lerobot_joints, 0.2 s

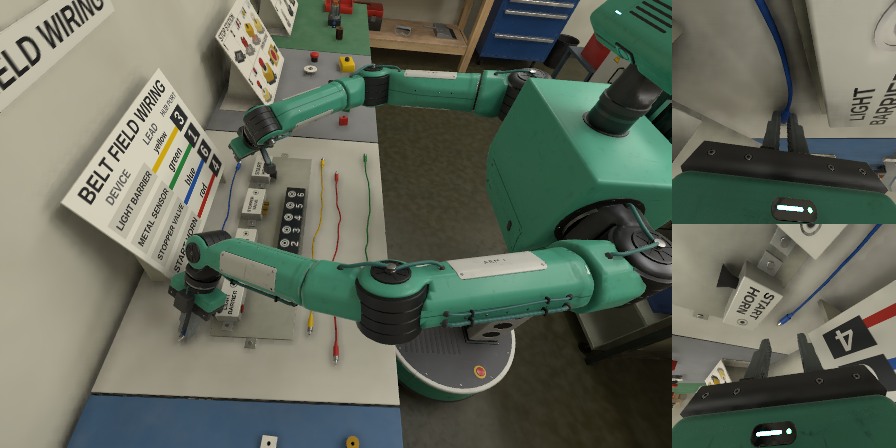R joints 80 20 -78 65 -138 93 -93, 814 -206 941, 40 -41 -82, 71 71 -1, 38. L joints 90 14 -118 44 -106 72 -81, 855 289 867, 30 50 -81, -86 51 -1, 10. Torso joints 604. Base. Camera 577 526 1591, -5 -61 -79, -100 -2 7
{"right_j1.pos": 79.5, "right_j2.pos": 19.6, "right_j3.pos": -78.1, "right_j4.pos": 65.5, "right_j5.pos": -137.6, "right_j6.pos": 92.9, "right_j7.pos": -92.5, "right_grip.pos": 34, "left_j1.pos": 90.2, "left_j2.pos": 13.5, "left_j3.pos": -118.5, "left_j4.pos": 43.8, "left_j5.pos": -106.4, "left_j6.pos": 71.6, "left_j7.pos": -81.4, "left_grip.pos": 10, "t1.pos": 603.7, "forward.pos": 0.0, "left.pos": 0.0, "turn_left.pos": 0.0}

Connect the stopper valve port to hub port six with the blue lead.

{"right_j1.pos": 79.4, "right_j2.pos": 19.1, "right_j3.pos": -78.5, "right_j4.pos": 64.2, "right_j5.pos": -138.1, "right_j6.pos": 92.4, "right_j7.pos": -92.4, "right_grip.pos": 34, "left_j1.pos": 90.2, "left_j2.pos": 13.5, "left_j3.pos": -118.5, "left_j4.pos": 43.8, "left_j5.pos": -106.4, "left_j6.pos": 71.6, "left_j7.pos": -81.5, "left_grip.pos": 0, "t1.pos": 603.7, "forward.pos": 0.0, "left.pos": 0.2, "turn_left.pos": 0.0}
